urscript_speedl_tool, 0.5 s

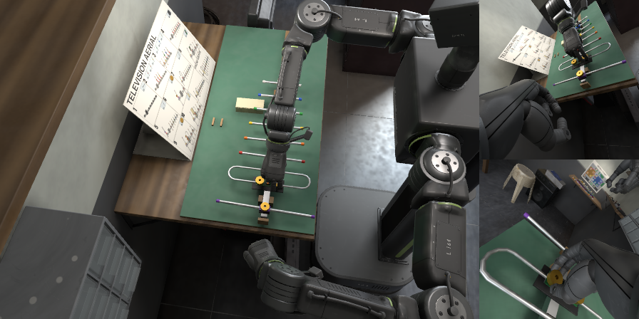R 83 1051 529, 0 100 0, -19 0 -98, 15, tips 8 26 103, 20 53 105, 5 54 105, -8 36 47, -18 35 43. L 38 933 264, 0 100 0, 37 0 -93, 3, tips 15 -28 91, 15 -51 92, 5 -37 62, -9 -34 56, -18 -33 50. Base. Camera 1122, -2 87 50, 100 2 0

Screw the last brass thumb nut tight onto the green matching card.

speedl(in_tool([0.000, 0.000, 0.000, 0.00, 0.00, 0.00]), a=5) # right
rq_move(194) # right
set_thumb([-0.030, -0.056, 0.023]) # right
set_index([0.005, 0.029, 0.009]) # right
set_middle([0.001, 0.036, 0.015]) # right
set_ring([0.000, 0.000, 0.000]) # right
set_little([0.000, 0.000, 0.000]) # right
speedl(in_tool([0.000, 0.000, 0.000, 0.00, 0.00, 0.00]), a=5) # left
rq_move(245) # left
set_thumb([0.000, 0.000, 0.000]) # left
set_index([0.000, 0.000, 0.000]) # left
set_middle([0.000, 0.000, 0.000]) # left
set_ring([0.000, 0.000, 0.000]) # left
set_little([0.000, 0.000, 0.000]) # left
set_base([0.000, 0.000, 0.000])
